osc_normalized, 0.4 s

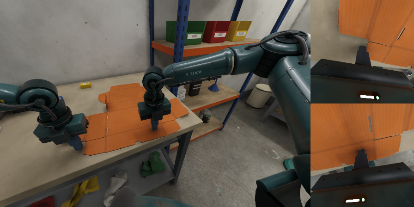R 408 -89 871, -1 -1 -100, 8 -100 1, 0. L 387 188 870, 0 0 -100, 9 -100 0, 0. Base. Camera 114 -21 1214, 78 -19 -60, -24 -97 0

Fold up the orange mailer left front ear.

[-0.001, 0.008, -0.074, 0.000, 0.000, 0.000, 1.00, 0.001, -0.045, -0.064, 0.000, 0.000, 0.000, 1.00, 0.000, 0.000, 0.000]
